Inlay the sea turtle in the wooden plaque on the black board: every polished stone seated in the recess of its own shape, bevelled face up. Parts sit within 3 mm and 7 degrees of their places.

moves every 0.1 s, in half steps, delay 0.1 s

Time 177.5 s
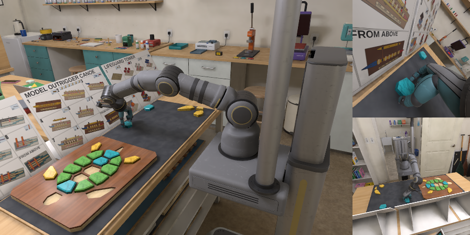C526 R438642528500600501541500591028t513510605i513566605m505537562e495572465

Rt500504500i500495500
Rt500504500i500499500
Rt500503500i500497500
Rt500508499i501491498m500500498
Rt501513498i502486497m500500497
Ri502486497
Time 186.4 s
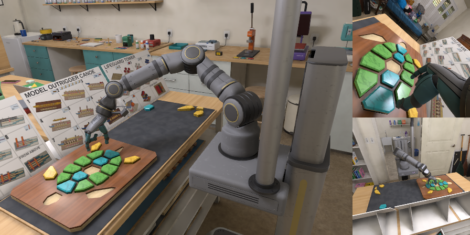C526 R425628459499600499421499439041t513503605i513576606m505537562e518559490

R550500668500554500500
R550500668500554500500
R552500667500552500500
R550498665502552499500
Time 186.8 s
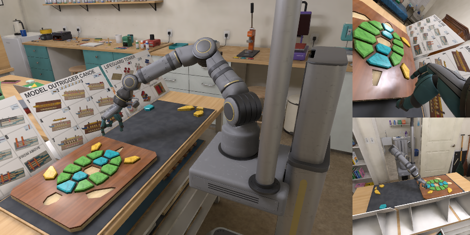C526 R432628486500600499406499465041t513503605i513576606m505537562e529554494

R550498665502554499500
R549498667502554499500
R549498667500554500500
R550500668500554500500
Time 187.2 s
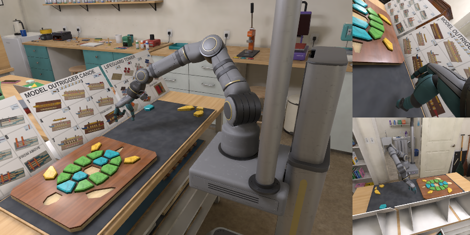C526 R440628513500600500400500494041t513503605i513576606m505537562e536552496

R552500667500554500500e511520519
R550500665503552500500
R550500665503552500500
R549502664502552499500
